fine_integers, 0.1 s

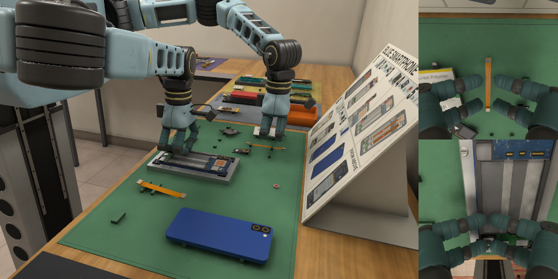R 354 29 11, 0 0 -100, 1 -100 0, 3, tips 19 -9 109, 19 10 109, -19 9 106, -19 -9 106. L 555 169 19, 0 0 -100, 0 -100 0, 12, tips 19 14 109, 19 -14 109, -19 -14 109, -19 14 109. Base. Camera 619 -554 349, -28 86 -42, 95 32 2
35370,2889,1112,-31396,-106,4,269,1859,-923,10868,1857,966,10883,-1857,915,10625,-1857,-886,10628,55514,16880,1893,31404,58,61,1162,1858,1388,10898,1857,-1394,10909,-1857,-1442,10943,-1857,1382,10914,0,0,0

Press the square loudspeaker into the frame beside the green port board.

35365,2870,1469,-31434,-107,-99,481,1859,-1120,10961,1857,992,10902,-1857,1211,11257,-1857,-1193,11259,55586,16905,1881,31401,57,52,1207,1858,1465,10959,1857,-1445,10941,-1857,-1433,10952,-1857,1365,10956,1,-1,1
